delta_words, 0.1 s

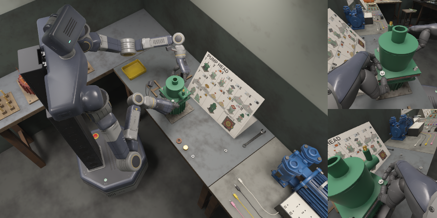R 8 1294 829, 42 67 61, 83 0 -56, 6, tips 13 33 102, 19 63 106, 7 44 68, -10 41 60, -22 40 55. L 30 1295 965, -42 82 -40, -69 0 73, 11, tips 18 -29 106, 18 -66 108, 7 -43 73, -10 -41 64, -22 -40 57. Base. Camera 1466, -3 86 52, 100 3 0

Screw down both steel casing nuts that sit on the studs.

R right 4 down 2 away 1 tipaway 0 open 1t503499503i500500500m500500501r500500500l500500500 L right 2 down 1 away 1 ccw 9 close 1t500500500i500500500m500500501r500500501l500500501
